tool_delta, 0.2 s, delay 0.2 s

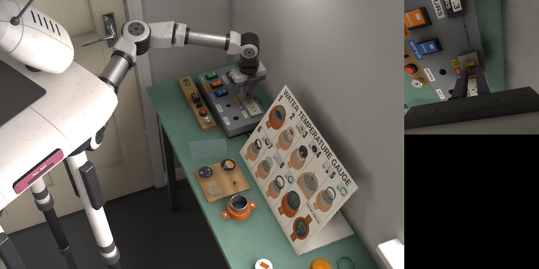R 115 1436 1419, 1 100 -1, 93 0 36, 18. Base. Camera 1514, -2 76 65, 100 3 0

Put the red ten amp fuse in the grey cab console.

R500500513500500500482 B500500500
